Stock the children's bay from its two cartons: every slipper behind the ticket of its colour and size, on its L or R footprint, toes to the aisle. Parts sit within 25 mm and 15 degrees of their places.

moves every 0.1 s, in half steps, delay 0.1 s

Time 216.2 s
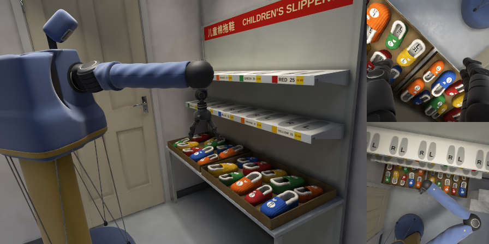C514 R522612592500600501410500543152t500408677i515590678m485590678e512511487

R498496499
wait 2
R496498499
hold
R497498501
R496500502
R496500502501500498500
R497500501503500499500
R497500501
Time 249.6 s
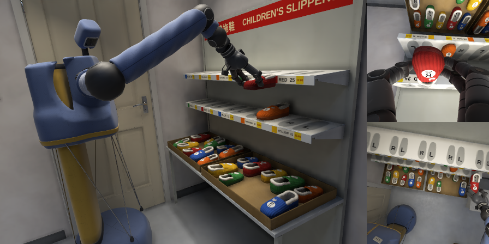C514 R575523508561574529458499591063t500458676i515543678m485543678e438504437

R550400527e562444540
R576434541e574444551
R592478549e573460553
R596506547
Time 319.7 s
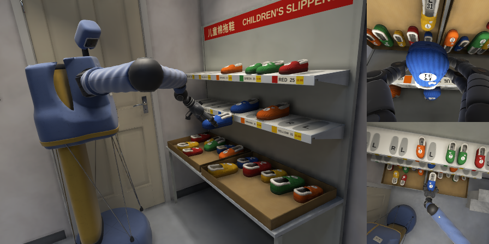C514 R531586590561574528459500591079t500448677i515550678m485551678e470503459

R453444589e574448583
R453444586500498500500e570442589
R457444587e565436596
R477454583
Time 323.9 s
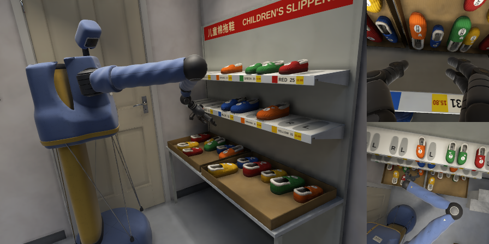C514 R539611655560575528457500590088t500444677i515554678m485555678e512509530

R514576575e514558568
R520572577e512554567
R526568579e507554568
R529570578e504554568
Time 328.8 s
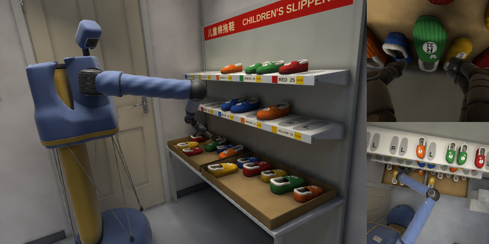C514 R542652694560574529457500590092t500441677i515556678m485556678e513538570

Rt500503500i500497500m500497500
R497508501500498500500t500501500i500501500m500501500
R497524501
R497546501500496500500t500499500e495520507
R496566502500496500500e493530510
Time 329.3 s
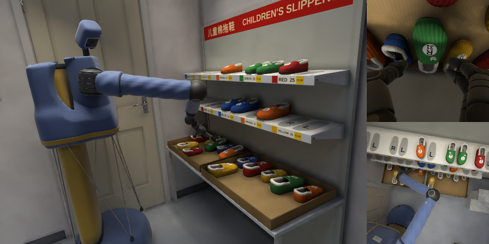C514 R542656694560574530456500590091t500442677i515556678m485556678e513540570

R497568501500496500500e492532512
R497556501e493528510
R498534499
hold
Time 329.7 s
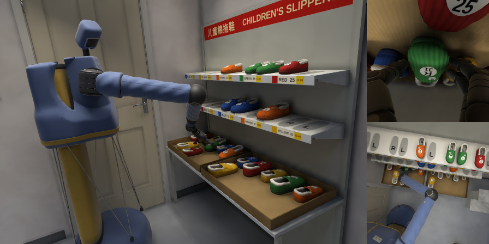C514 R542670694559575531454500589092t500442677i515557678m485556678e511546572

hold
hold
hold
Rt500508500i500492500m500491500
Rt500512500i500488500m500488500
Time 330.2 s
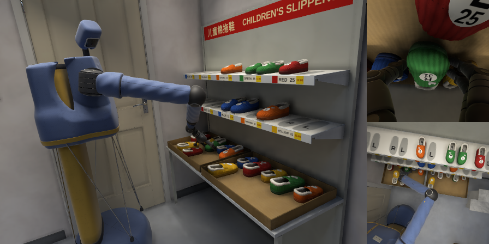C514 R542670694559574531454500589092t500442677i515556678m485556678e511546572

Rt500512500i500488500m500488500
Rt500500499i500501500m500499500
Rt500507499i500496499m500495499
Rt500515498i500491499m500490499
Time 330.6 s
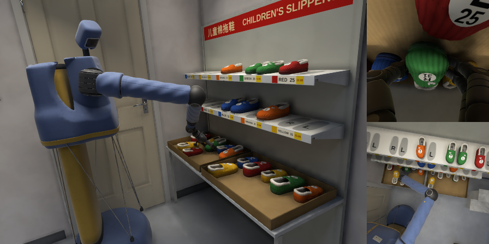C514 R542670694559574531454500589082t500446677i515551678m485551678e511546572

Rt500520498i500486499m500485499
hold
R499490502t500520498i500485499m500483499
R499480502m500483498
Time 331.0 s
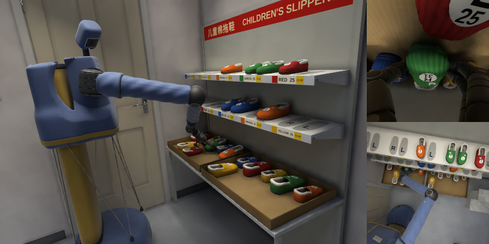C514 R542670694559574531454500589079t500449676i515550678m485551678e511546572

R499460502
R497438501e507470490
R497424501e507464490
R499422502e507464490
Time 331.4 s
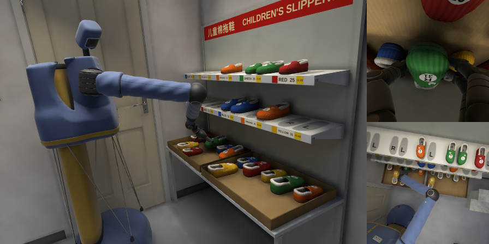C514 R542659694559574531453500589079t500449676i515550678m485551678e513540570

R499434502e505470493
R499450502
R499472502
R499486502
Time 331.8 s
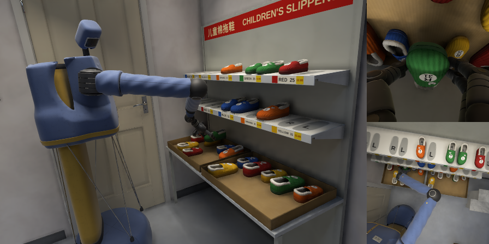C514 R542648694559574531453500589079t500449676i515550678m485551678e514534568

hold
hold
R483488503
R465478508
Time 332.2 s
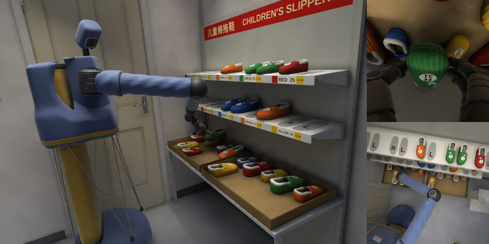C514 R541647694559575531454500589079t500449676i515550678m485551678e514534568

R443464512e499494519
R425452517e498490530
R411442519498502499500e499490543
R406440520e497492554
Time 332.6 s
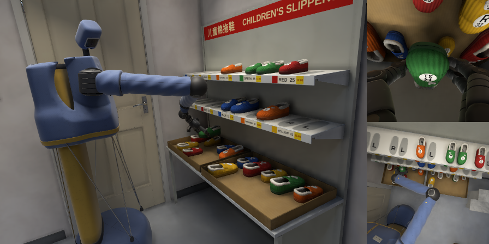C514 R526638697559574531454500589079t500449676i515550678m485551678e514532574

R406438520e493488563
R405440522500502500500e491454584
R405438522e488398613
R405438522498502499500e475358631
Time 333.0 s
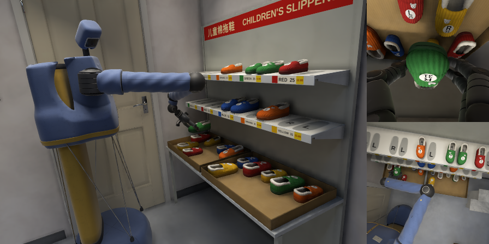C514 R506626701559574532454499589079t500449676i515550678m485551678e512520591

R409438520496504499500e459344634
R413434520e450360621
R415438521e452408598
R419430526e457434577
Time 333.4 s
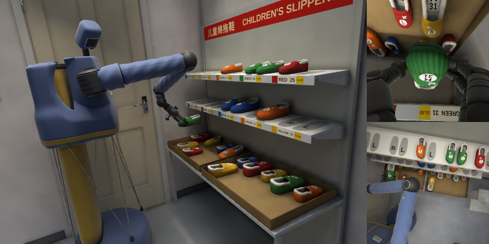C514 R487613705560574530455500589079t500449676i515550678m485551678e503493617

R426422534e455438569
R432418538500504500500e451428564
R443410544e448414554
R453408548e447410541
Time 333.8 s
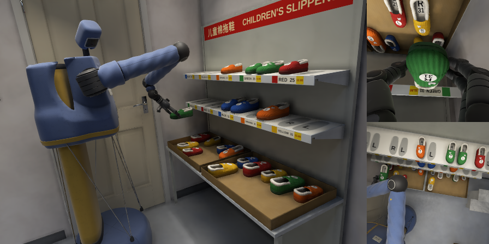C514 R473596713560574530456499590079t500449676i515550678m485551678e492476631

R464404553e452418528
R473406554e456426518
R494416554500502500500e449408511
R514432553e449408504
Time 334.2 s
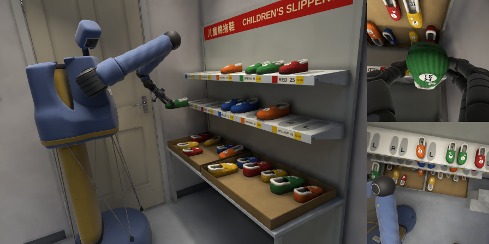C514 R468577724560574528457500590079t500449676i515550678m485551678e481457636

R546454553e480452491
R576482552e516502480
R595500549e531526476
R600506545e533534477
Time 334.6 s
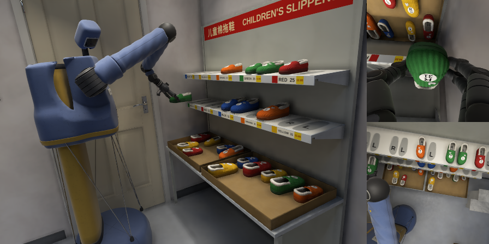C514 R482571736560575528458500591079t500449676i515550678m485551678e480452634

R599504544e530534482
R597504545e528536488
R597506545e525536493
R597508543e521538498
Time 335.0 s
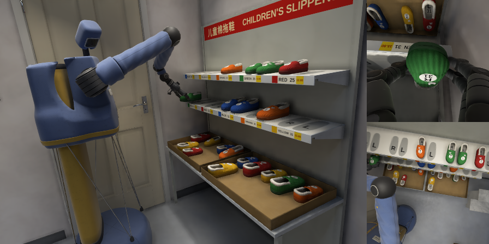C514 R504573746560575528458500591079t500449676i515550678m485551678e484459632

R586512537e517538500
R570514529e514536505
R545518519e511532505
R525516510
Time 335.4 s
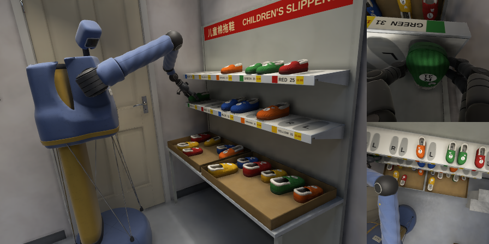C514 R519576753560575528458500591079t500449676i515550678m485551678e486465633

R509510504
hold
R498500499
hold
